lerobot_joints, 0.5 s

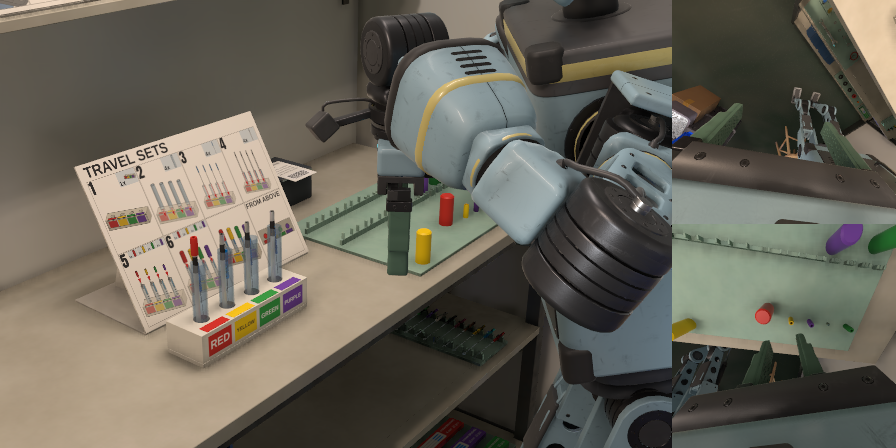R joints 82 124 -99 115 90 -63 3, 127 -619 147, 0 1 -100, -23 -97 -1, 34. L joints 118 76 -77 134 -66 108 -118, 280 324 382, 0 0 -100, 0 -100 0, 110. Torso joints 502. Base. Camera 298 1267 807, 5 -92 -40, -100 -5 1
{"right_j1.pos": 82.0, "right_j2.pos": 124.1, "right_j3.pos": -98.8, "right_j4.pos": 114.9, "right_j5.pos": 90.0, "right_j6.pos": -63.3, "right_j7.pos": 3.4, "right_grip.pos": 31, "left_j1.pos": 118.0, "left_j2.pos": 75.6, "left_j3.pos": -76.5, "left_j4.pos": 133.7, "left_j5.pos": -65.7, "left_j6.pos": 107.9, "left_j7.pos": -117.5, "left_grip.pos": 100, "t1.pos": 502.4, "forward.pos": 0.0, "left.pos": 0.0, "turn_left.pos": 0.0}

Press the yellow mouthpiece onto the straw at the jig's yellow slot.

{"right_j1.pos": 82.7, "right_j2.pos": 119.7, "right_j3.pos": -110.0, "right_j4.pos": 109.3, "right_j5.pos": 87.0, "right_j6.pos": -53.0, "right_j7.pos": 2.3, "right_grip.pos": 31, "left_j1.pos": 117.9, "left_j2.pos": 75.6, "left_j3.pos": -76.6, "left_j4.pos": 133.7, "left_j5.pos": -65.8, "left_j6.pos": 107.9, "left_j7.pos": -117.5, "left_grip.pos": 100, "t1.pos": 502.4, "forward.pos": 0.0, "left.pos": 0.0, "turn_left.pos": 0.0}
